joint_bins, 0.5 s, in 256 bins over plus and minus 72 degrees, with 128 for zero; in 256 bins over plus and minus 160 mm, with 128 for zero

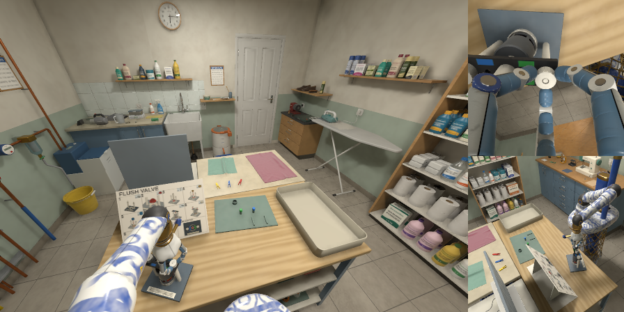R joints -95 53 -78 112 57 68 137, 381 274 980, 1 0 -100, -80 -59 -1, 25, tips 0 -21 147, 17 11 147, -18 10 147. Torso joints 576. Base. Camera 27 128 1624, 83 -22 -51, -25 -97 0

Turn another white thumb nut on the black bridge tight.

135 111 145 128 110 114 38 58 128 126 129 130 129 129 125 130 129 128 128 128 128
